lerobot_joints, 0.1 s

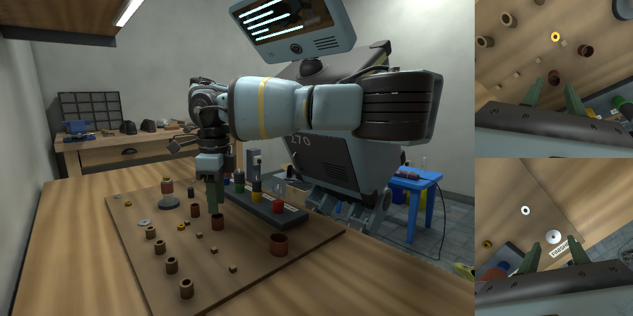R joints 146 57 -118 135 -85 77 102, 374 -238 57, 0 -1 -100, -46 -89 1, 52. L joints 125 23 -92 90 94 -89 22, 539 85 73, 0 0 -100, -71 -70 0, 43. Torso joints 351. Base. Camera 780 526 308, -55 -80 -25, -82 57 -3
{"right_j1.pos": 146.2, "right_j2.pos": 56.6, "right_j3.pos": -117.8, "right_j4.pos": 135.3, "right_j5.pos": -85.3, "right_j6.pos": 76.7, "right_j7.pos": 102.4, "right_grip.pos": 48, "left_j1.pos": 125.0, "left_j2.pos": 23.3, "left_j3.pos": -92.4, "left_j4.pos": 90.3, "left_j5.pos": 93.7, "left_j6.pos": -89.0, "left_j7.pos": 21.7, "left_grip.pos": 39, "t1.pos": 351.0, "forward.pos": 0.0, "left.pos": 0.0, "turn_left.pos": 0.0}

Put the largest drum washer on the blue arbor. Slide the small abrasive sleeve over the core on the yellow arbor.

{"right_j1.pos": 145.9, "right_j2.pos": 56.5, "right_j3.pos": -117.9, "right_j4.pos": 135.3, "right_j5.pos": -85.6, "right_j6.pos": 76.5, "right_j7.pos": 102.6, "right_grip.pos": 48, "left_j1.pos": 124.8, "left_j2.pos": 23.4, "left_j3.pos": -92.4, "left_j4.pos": 90.3, "left_j5.pos": 93.5, "left_j6.pos": -88.8, "left_j7.pos": 21.7, "left_grip.pos": 39, "t1.pos": 351.0, "forward.pos": 0.0, "left.pos": 0.0, "turn_left.pos": 0.0}
